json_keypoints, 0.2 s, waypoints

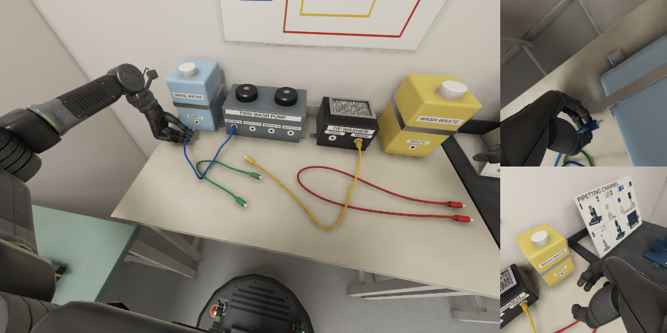R 439 -371 212, 49 42 -77, 52 -85 -13, 29, tips 15 25 124, 24 69 125, 6 69 125, -10 41 66, -22 39 60. L 550 330 45, 4 -85 -53, 8 -53 85, 8, tips 15 -37 124, 25 -61 126, 6 -59 125, -10 -43 56, -22 -42 50. Base. Head 12 46. Camera 135 16 483, 58 14 -80, 20 -98 -3
{"right": {"points": [380.6, -420.9, 303.4, 426.7, -350.1, 214.8, 452.1, -391.7, 208.4], "thumb": [14.9, 24.7, 124.4], "index": [23.5, 69.1, 125.2], "middle": [6.1, 68.6, 124.9], "ring": [-10.1, 40.6, 66.1], "little": [-21.6, 39.2, 59.7]}, "left": {"points": [544.9, 431.7, 108.3, 550.7, 322.7, 56.6, 548.5, 337.3, 33.0], "thumb": [14.6, -37.2, 123.6], "index": [25.2, -60.5, 125.7], "middle": [5.9, -59.5, 124.6], "ring": [-10.1, -43.4, 55.7], "little": [-21.9, -42.0, 50.5]}, "base": [0.0, 0.0, 0.000], "head": [0.201, 0.800]}

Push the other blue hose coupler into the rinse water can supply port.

{"right": {"points": [380.3, -420.8, 303.6, 426.5, -349.9, 215.0, 451.8, -391.4, 208.6], "thumb": [15.0, 24.5, 124.2], "index": [23.8, 69.6, 125.2], "middle": [5.8, 68.8, 125.4], "ring": [-10.1, 40.7, 65.8], "little": [-20.9, 39.3, 59.1]}, "left": {"points": [544.9, 431.6, 108.7, 550.7, 324.8, 53.4, 549.1, 335.3, 36.5], "thumb": [16.7, -55.3, 116.5], "index": [22.2, -48.6, 121.7], "middle": [5.9, -51.4, 121.5], "ring": [-9.8, -43.7, 55.2], "little": [-21.3, -41.2, 51.0]}}
